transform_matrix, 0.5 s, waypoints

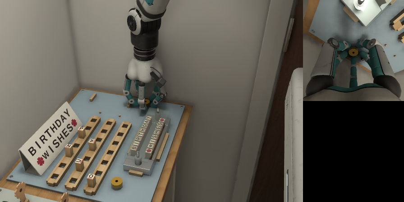R 511 -351 17, 0 0 -100, 98 -18 0, 36, tips 0 -26 147, 24 -8 147, 15 21 147, -15 21 147, -25 -8 146. Base. Camera 234 445 597, 25 -78 -57, -95 -31 0
matrix: 0.176 0.984 -0.002 0.511 0.984 -0.176 -0.001 -0.351 -0.001 -0.001 -1.000 0.017; gripper: 0.036; thumb: 0.000 -0.026 0.147; index: 0.024 -0.008 0.147; middle: 0.015 0.021 0.147; ring: -0.015 0.021 0.147; little: -0.025 -0.008 0.146
base: 0.000 0.000 0.000

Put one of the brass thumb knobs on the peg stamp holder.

matrix: 0.176 0.984 -0.001 0.511 0.984 -0.176 -0.001 -0.352 -0.002 -0.001 -1.000 0.017; gripper: 0.019; thumb: 0.000 -0.017 0.147; index: 0.015 -0.005 0.147; middle: 0.009 0.013 0.147; ring: -0.010 0.014 0.147; little: -0.018 -0.006 0.146
base: 0.000 0.000 0.001
